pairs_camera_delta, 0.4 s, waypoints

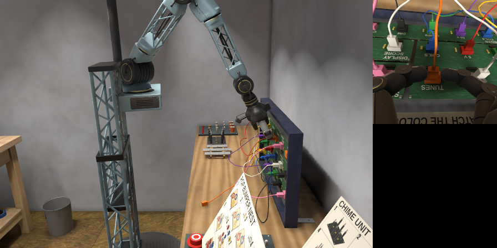R 380 59 1386, 47 84 27, 3 -32 95, 20, tips 0 -24 157, 30 126 155, 0 19 159, -30 127 155. Base. Camera 753, -5 -96 -28

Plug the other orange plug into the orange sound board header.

position x=-150 y=-4 z=-17 rotation rx=+3.9 ry=+9.0 rz=+8.3 grip=+9 thumb thumb_x=+0 thumb_y=-4 thumb_z=+0 index index_x=+0 index_y=-1 index_z=+1 middle middle_x=+0 middle_y=+6 middle_z=+1 ring ring_x=+0 ring_y=-1 ring_z=+1 | base forward=+0 left=+0 turn_left=+0.0
